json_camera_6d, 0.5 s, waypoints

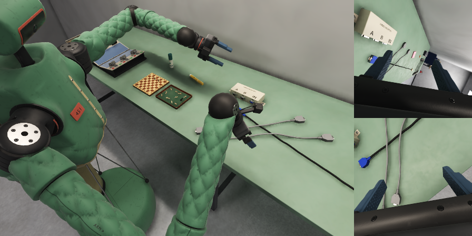R 249 51 789, 53 39 75, 29 75 -60, 110. L 230 -292 1025, 89 45 3, 30 -56 -77, 77. Camera 1577, -11 -69 -71
{"right": {"position": [0.249, 0.051, 0.789], "rotation": [0.795, -0.535, -0.286, 0.287, 0.747, -0.600], "gripper": 0.110}, "left": {"position": [0.230, -0.292, 1.025], "rotation": [0.330, -0.694, 0.640, 0.305, -0.564, -0.768], "gripper": 0.077}}

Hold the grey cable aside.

{"right": {"position": [0.244, 0.028, 0.901], "rotation": [0.850, -0.401, -0.341, 0.062, 0.720, -0.691], "gripper": 0.110}, "left": {"position": [0.271, -0.205, 1.010], "rotation": [0.002, -0.643, 0.765, 0.742, -0.512, -0.432], "gripper": 0.064}}
